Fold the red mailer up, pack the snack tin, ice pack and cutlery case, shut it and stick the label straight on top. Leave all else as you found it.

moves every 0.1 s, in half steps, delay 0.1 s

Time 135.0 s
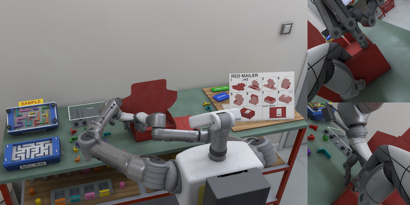C535 R482793611479594526443467575000t522547587i519551634m506547581r489544572e590786583 L476810624517598504405517474004t518457631i525437635m506437634r489437631e433754533

R500534500i500501500 L499514496500494500500t501480491
R499540502i500501500 L499516496t501480491
Lt501480491
Lt501481492
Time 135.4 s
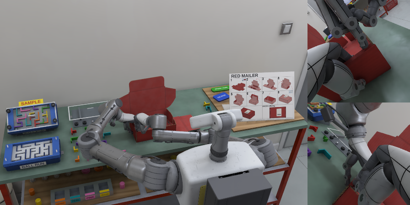C535 R482794610478594527443465575000t522547587i519552634m506547581r489544572e590787583 L475811623516598506406517471004t518456631i525437635m507436634r489436631e432754532

R501536504 Lt501482492
Lt501482492
Lt501482492
Lt501482492
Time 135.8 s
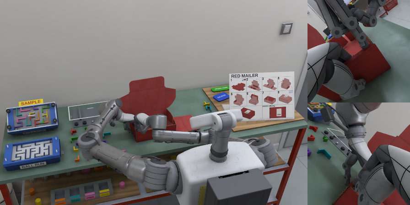C535 R482794611478594527444465575000t522547587i519552634m506547581r489544572e590787583 L475811623517598506406517471004t518456631i525437635m507436634r489435631e432754532

Lt501482492
L499502502500500500500t501482493m500507497
Lt501482493r500505498
Ri500502501 Lt501482492
